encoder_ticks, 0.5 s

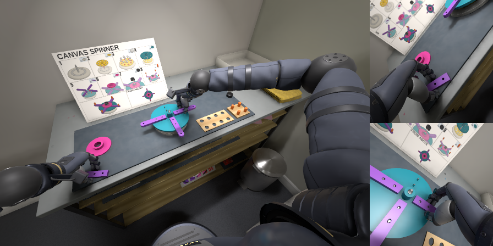R joints 102 45 -111 104 61 -55 63, 594 -175 920, 0 -1 -100, 99 16 0, 18, tips 15 30 124, 24 63 125, 7 62 125, -10 43 56, -22 42 51. L joints 83 73 -100 138 42 -60 65, 420 221 877, 0 -1 -100, -97 24 0, 31, tips 15 -24 125, 24 -70 125, 7 -70 125, -10 -40 66, -21 -39 59. Torso joints 647. Base. Camera 126 -25 1357, 64 -22 -74, -32 -95 0
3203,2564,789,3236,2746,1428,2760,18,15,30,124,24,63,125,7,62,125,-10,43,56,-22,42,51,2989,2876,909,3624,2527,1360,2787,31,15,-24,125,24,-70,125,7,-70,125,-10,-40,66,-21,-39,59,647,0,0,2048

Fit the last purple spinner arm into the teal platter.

3203,2564,789,3236,2746,1427,2760,3,15,34,123,24,61,124,7,60,124,-11,43,55,-21,42,51,2980,2875,907,3621,2515,1364,2791,21,15,-30,124,23,-65,125,7,-66,125,-10,-40,66,-21,-39,59,647,0,0,2048
